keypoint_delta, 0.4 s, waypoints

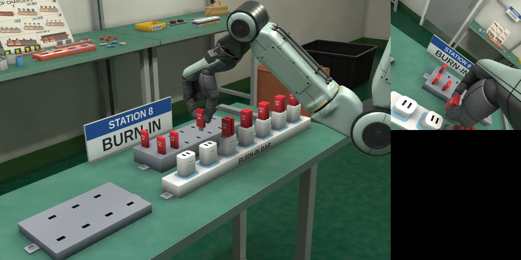R 2 388 1056, -1 100 1, -69 -1 72, 8, tips 19 36 148, 21 74 150, 8 54 76, -14 51 68. Camera 540, -1 38 93, 100 3 0

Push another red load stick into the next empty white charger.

R519517483496500505508500493t502516496i503485495m500500500r500500500
